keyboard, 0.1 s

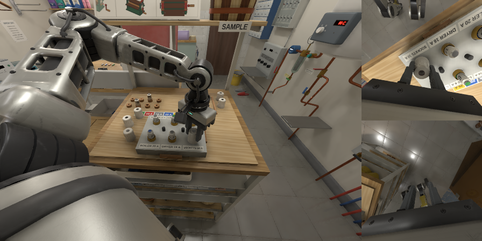R 441 254 36, 0 100 0, 62 0 -78, 32. L 46 318 289, 0 100 0, -68 0 73, 36. Base. Head 38 41. Camera 399, 0 66 75, 100 0 0

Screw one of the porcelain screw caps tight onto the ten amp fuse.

L> e13 x6
